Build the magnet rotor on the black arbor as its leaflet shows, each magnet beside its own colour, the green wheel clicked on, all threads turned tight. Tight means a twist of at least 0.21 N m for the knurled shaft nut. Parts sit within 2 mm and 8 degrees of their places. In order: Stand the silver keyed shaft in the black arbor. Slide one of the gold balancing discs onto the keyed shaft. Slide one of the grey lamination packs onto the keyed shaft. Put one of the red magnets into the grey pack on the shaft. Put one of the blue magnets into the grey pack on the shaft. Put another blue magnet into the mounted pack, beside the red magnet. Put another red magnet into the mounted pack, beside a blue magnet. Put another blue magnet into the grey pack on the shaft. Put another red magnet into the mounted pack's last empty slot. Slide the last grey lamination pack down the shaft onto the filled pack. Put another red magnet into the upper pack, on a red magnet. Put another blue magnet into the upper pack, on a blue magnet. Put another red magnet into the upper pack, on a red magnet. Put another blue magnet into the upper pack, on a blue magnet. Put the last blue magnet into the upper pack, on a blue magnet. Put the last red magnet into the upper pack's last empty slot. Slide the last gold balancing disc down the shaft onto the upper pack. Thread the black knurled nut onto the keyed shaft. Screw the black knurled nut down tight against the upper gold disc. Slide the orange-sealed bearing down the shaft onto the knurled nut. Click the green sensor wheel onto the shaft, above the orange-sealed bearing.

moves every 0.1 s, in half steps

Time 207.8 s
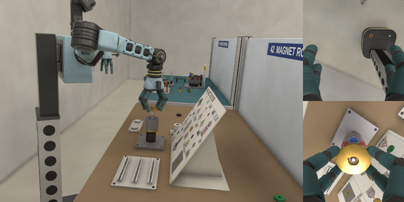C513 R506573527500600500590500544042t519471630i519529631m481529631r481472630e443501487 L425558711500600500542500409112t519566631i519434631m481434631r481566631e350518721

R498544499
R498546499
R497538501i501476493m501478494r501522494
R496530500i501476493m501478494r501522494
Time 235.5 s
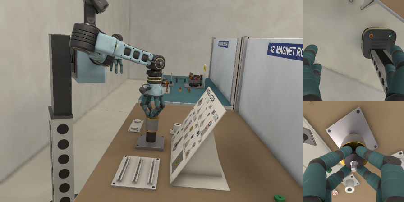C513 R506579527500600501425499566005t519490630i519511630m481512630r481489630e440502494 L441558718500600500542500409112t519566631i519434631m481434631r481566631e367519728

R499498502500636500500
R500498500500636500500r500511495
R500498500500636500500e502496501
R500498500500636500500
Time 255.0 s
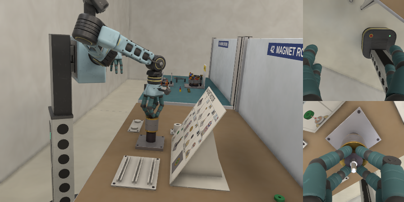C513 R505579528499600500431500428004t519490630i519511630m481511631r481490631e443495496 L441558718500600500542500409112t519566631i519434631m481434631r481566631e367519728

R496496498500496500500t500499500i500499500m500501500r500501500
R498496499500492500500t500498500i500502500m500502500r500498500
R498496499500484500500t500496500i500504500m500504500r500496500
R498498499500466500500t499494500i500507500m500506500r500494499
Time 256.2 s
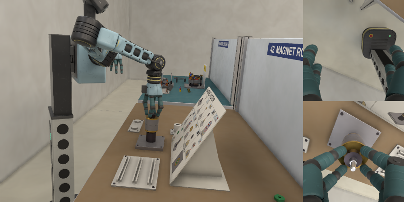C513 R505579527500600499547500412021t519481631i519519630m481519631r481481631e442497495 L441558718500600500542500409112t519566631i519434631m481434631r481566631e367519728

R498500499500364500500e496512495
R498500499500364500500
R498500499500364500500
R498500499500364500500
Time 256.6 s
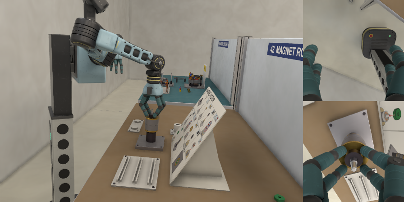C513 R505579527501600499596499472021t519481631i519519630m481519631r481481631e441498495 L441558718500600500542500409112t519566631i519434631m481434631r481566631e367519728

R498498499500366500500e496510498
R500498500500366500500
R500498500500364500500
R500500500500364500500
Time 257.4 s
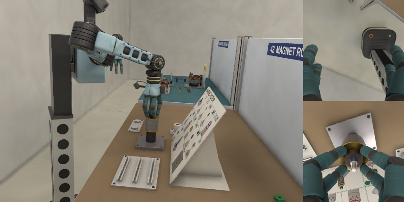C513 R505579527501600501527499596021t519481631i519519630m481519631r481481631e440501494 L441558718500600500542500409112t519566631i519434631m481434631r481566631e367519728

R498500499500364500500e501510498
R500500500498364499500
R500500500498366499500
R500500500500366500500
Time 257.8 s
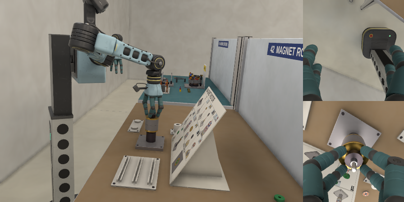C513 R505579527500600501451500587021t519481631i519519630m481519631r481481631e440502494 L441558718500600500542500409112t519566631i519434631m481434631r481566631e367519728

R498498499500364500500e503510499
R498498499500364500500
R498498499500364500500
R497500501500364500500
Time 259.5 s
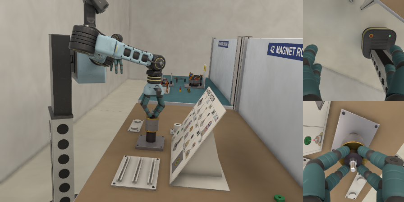C513 R505579527500600501403500476011t519487631i519514630m481513631r481486631e440504493 L441558718500600500542500409112t519566631i519434631m481434631r481566631e367519728

R498500499500584500500t500498500i500497501m500501500e500500500
R498500499500608500500t500502499i500499500m500497499r500503499
R500500500500624500500t500507498i500495498m500490496r500510497
R500500500500630500500t500511496i500488494m500483493r500516494
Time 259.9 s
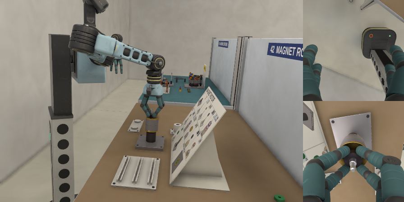C513 R505579527500600501405500531008t519488631i519512631m481513631r481487631e440503493 L441558718500600500542500409112t519566631i519434631m481434631r481566631e367519728

R500500500500632500500t500510496i500486493m500482492r500516493e502496501
R498500499500632500500i500487494
R498500499500632500500
R498498499500632500500
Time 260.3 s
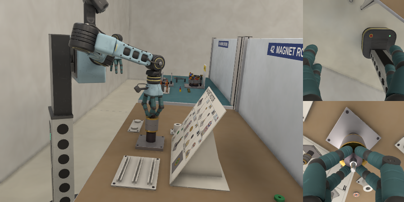C513 R505579528500600500453500588002t519491629i519510629m481511631r481489630e440502494 L441558718500600500542500409112t519566631i519434631m481434631r481566631e367519728

R498498499500632500500e499496502
R498500499500632500500
R499500497500632500500
R499500497500632500500
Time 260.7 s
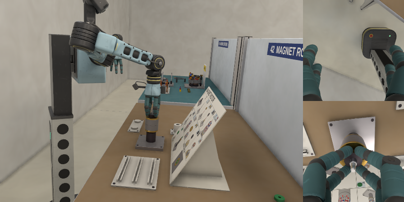C513 R505579528501600500528500596002t519491629i519510629m481511631r481489630e440501494 L441558718500600500542500409112t519566631i519434631m481434631r481566631e367519728

R499498497500632500500e500496500
R498500499500632500500
R498500499500632500500
R496500498501628498500
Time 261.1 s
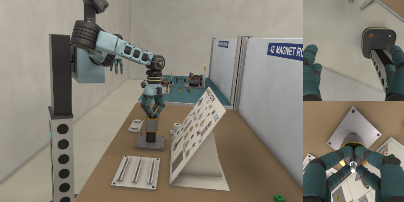C513 R505579528500600499587500550002t519491629i519510629m481511631r481489630e441500494 L441558718500600500542500409112t519566631i519434631m481434631r481566631e367519728

R496498498501612498500
R496498498501594498500e496496503
R498498499500580500500
R498498499500572500500
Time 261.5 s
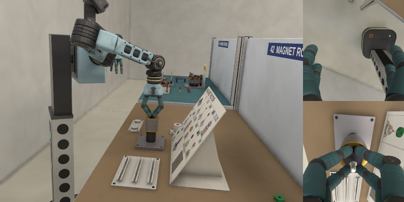C513 R505579528500600499600500492002t519491629i519510629m481511631r481489630e441499494 L441558718500600500542500409112t519566631i519434631m481434631r481566631e367519728

R498498499500570500500
R496498498500570500500
R496498498500570500500e500500500
R498498499500570500500
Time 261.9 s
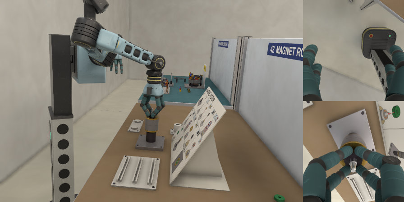C513 R505579527500600499588500453002t519491629i519510629m481510631r481489630e441498495 L441558718500600500542500409112t519566631i519434631m481434631r481566631e367519728

R498500499500570500500
R498498499500570500500
R497498501500570500500
R497498501500570500500
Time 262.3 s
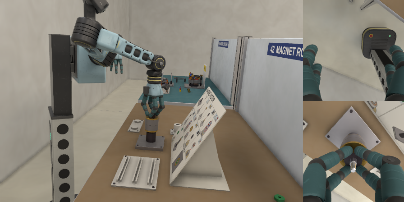C513 R505579527499600500562500422002t519491629i519509629m481510631r481489630e442498495 L441558718500600500542500409112t519566631i519434631m481434631r481566631e367519728

R497500501498570499500
R497498501498570499500e498502499
R498498499498570499500
R498498499500572500500
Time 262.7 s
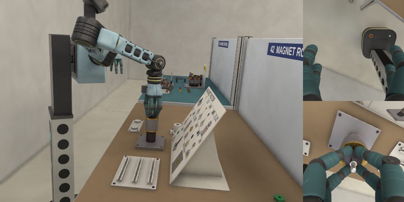C513 R505579527500600499526499404001t519491629i519509629m481510631r481490630e442497495 L441558718500600500542500409112t519566631i519434631m481434631r481566631e367519728

R498500499500572500500
R497500501500572500500
R497500501500570500500
R497500501500570500500
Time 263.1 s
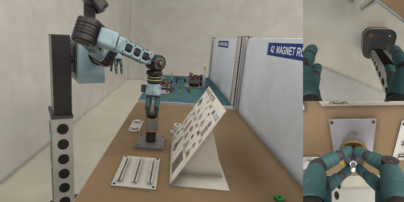C513 R505579527499600500485499401000t519492629i519507628m481510631r481491629e442496495 L441558718500600500542500409112t519566631i519434631m481434631r481566631e367519728

R497500501500570500500
R499500502500570500500
R499500502500558500500
R498500499500492500500
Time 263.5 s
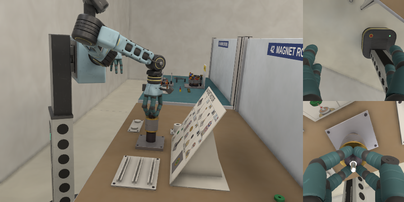C513 R505579527499600500450500414000t519492629i519507628m481510631r481492629e442495496 L441558718500600500542500409112t519566631i519434631m481434631r481566631e367519728

hold
hold
hold
R499500502
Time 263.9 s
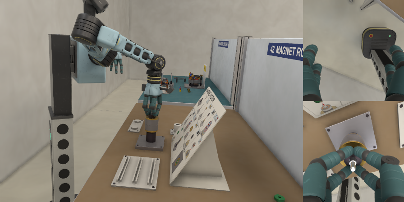C513 R505578527499600500460500408000t520493629i519507629m481506629r481491629e442495496 L441558718500600500542500409112t519566631i519434631m481434631r481566631e367519728

hold
R499502502500504500500
R499502502500512500500
R499502502500516500500
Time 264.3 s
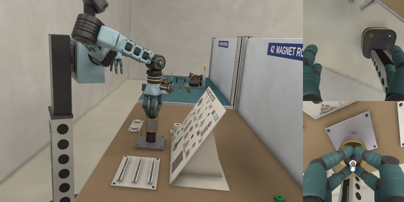C513 R505578527499600500456500410000t520493629i519507629m481506629r481492629e442495496 L441558718500600500542500409112t519566631i519434631m481434631r481566631e367519728

R500502500500518500500
R500502500500514500500
hold
hold
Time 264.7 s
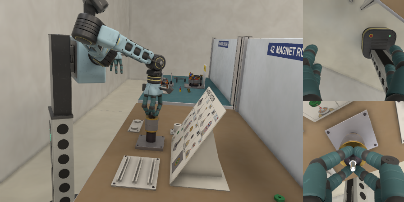C513 R505578527499600500451499413000t520493629i519507629m481507629r481492629e442494496 L441558718500600500542500409112t519566631i519434631m481434631r481566631e367519728

hold
R499502502500490500500
R499502502500480500500
R499502502500470500500
R500502500500466500500
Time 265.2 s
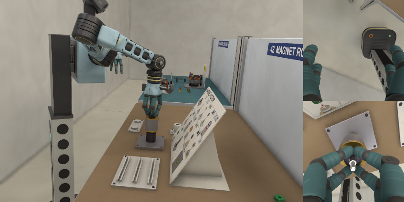C513 R505578527499600500459499409000t520494628i519507629m481506629r481492629e442494496 L441558718500600500542500409112t519566631i519434631m481434631r481566631e367519728

R500502500500464500500
R500502500501466498500e499512497
R500502500501474498500
hold
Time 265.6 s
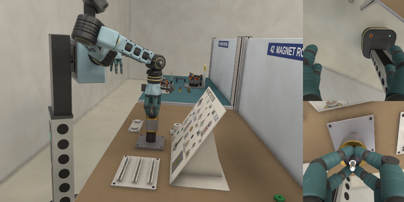C513 R505578527499600500477500403000t520494628i519507629m481505629r481492629e442496495 L441558718500600500542500409112t519566631i519434631m481434631r481566631e367519728

R500502500500494500500
hold
hold
Rm500490495
Rt499498500i500497498m500497498r500504498
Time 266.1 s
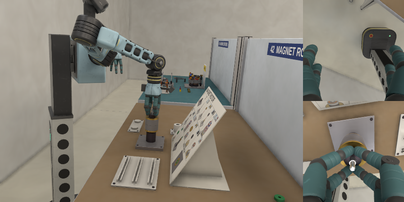C513 R505578527499600500479500402000t520494628i519507629m481505629r481492629e442496495 L441558718500600500542500409112t519566631i519434631m481434631r481566631e367519728

Rt499487502i500511501m500512501r500491501
Rt499479503i500520502m500522502r500481502
Rt499479503i500521503m500524503r500479503
Ri500515502r500484502
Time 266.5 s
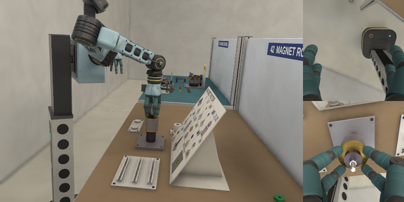C513 R505579527499600500479500402035t519474631i519525631m481525631r481475631e442496495 L441558718500600500542500409112t519566631i519434631m481434631r481566631e367519728

Rt500496500i500507500m500507500r500493500
Ri500502500r500498500
hold
Rr500501500
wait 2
R498496499
R497474501
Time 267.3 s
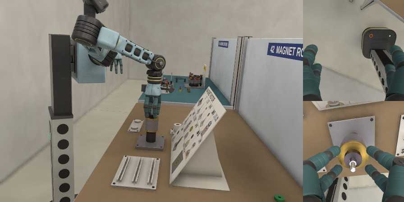C513 R505579527499600500479500402041t519472631i519528631m481529631r481472631e442496495 L441558718500600500542500409112t519566631i519434631m481434631r481566631e367519728

R497448501
R501430507500498500500
R507430522500496500500
R519452549500494500500
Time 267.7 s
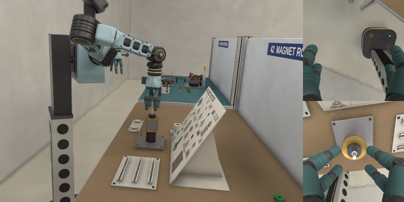C513 R506569528500600499480499402041t519472631i519528631m481529631r481472631e440495496 L441558718500600500542500409112t519566631i519434631m481434631r481566631e367519728

R531480578500492500500
R540508600502492501500
R545528615502492501500
R545542619502494501500
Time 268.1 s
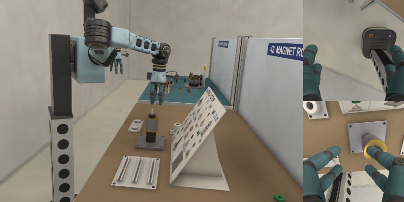C513 R512568543499600499484499401041t519472631i519528631m481529631r481472631e455499494 L441558718500600500542500409112t519566631i519434631m481434631r481566631e367519728

R545550619503494499500
R549554612501494498500
R559558602502492496500
R578560582502492496500
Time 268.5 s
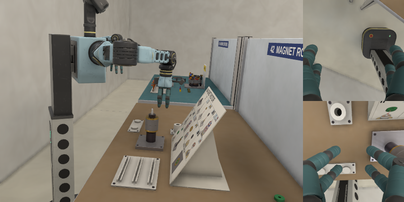C513 R520577562499600499488499401041t519472631i519528631m481529631r481472631e479517499 L441558718500600500542500409112t519566631i519434631m481434631r481566631e367519728

R595562560502492496500
R608560535501494498500
R616560516501494498500e558566562
R619558507499492497500
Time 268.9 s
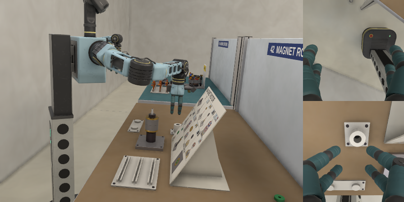C513 R538587570498600500492500400041t519472631i519528631m481529631r481472631e492533509 L441558718500600500542500409112t519566631i519434631m481434631r481566631e367519728

R619558502500492496500
R611564500500492496500
R596570499500492496500
R564570498
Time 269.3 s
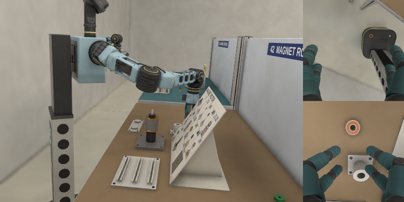C513 R557598571498600501496501400041t519472631i519528631m481529631r481472631e500541521 L441558718500600500542500409112t519566631i519434631m481434631r481566631e366519728

R533562497498496495500
R511542497
R502522496
hold
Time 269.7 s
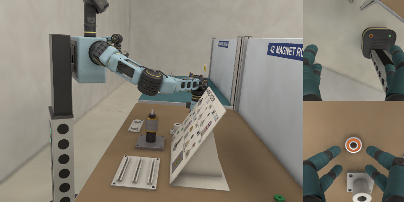C513 R561606571499600500498500400041t519472631i519528631m481529631r481472631e501544524 L441558718500600500542500409112t519566631i519434631m481434631r481566631e366519728

hold
hold
hold
R496502498500498500500
R496508498
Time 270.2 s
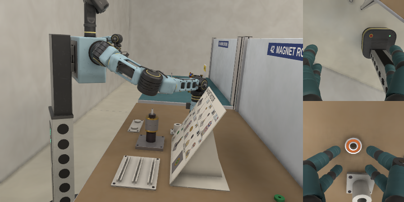C513 R561606571500600500498500400041t519472631i519528631m481529631r481472631e501544524 L441558718500600500542500409112t519566631i519434631m481434631r481566631e366519728

R496512498
R496514498
R498514499
R498516499
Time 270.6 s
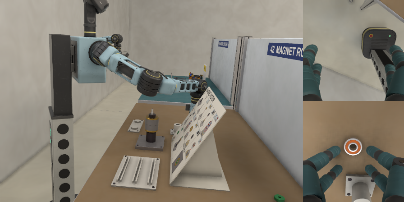C513 R561609571500600500499500400041t519472631i519528631m481529631r481472631e501545524 L441558718500600500542500409112t519566631i519434631m481434631r481566631e366519728

R498516499
R498516499
hold
hold
